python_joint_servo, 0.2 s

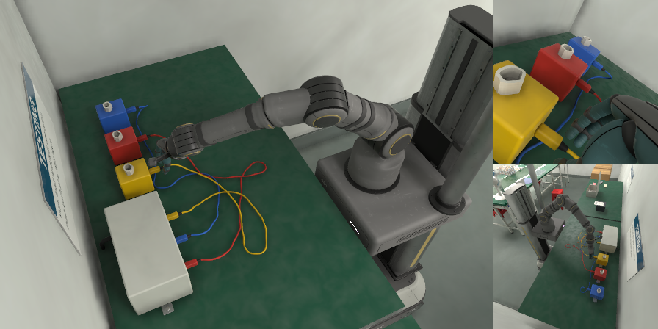R joints -6 43 -31 83 -20 39 95, 574 -231 51, 24 0 -97, 0 -100 0, 24, tips 13 21 104, 18 58 105, 3 58 105. Torso joints 461. Base. Camera 652 538 940, -25 -59 -77, -92 40 -1
arm.servo_j([-0.102, 0.748, -0.532, 1.442, -0.355, 0.673, 1.655])
arm.gripper.move(0.024)
arm.move_thumb(0.013, 0.021, 0.104)
arm.move_index(0.018, 0.058, 0.105)
arm.move_middle(0.003, 0.058, 0.105)
torso.move(0.461)
base.move(0.000, 0.000, 0.000)

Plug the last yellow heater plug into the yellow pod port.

arm.servo_j([-0.156, 0.614, -0.569, 1.549, -0.388, 0.697, 1.645])
arm.gripper.move(0.025)
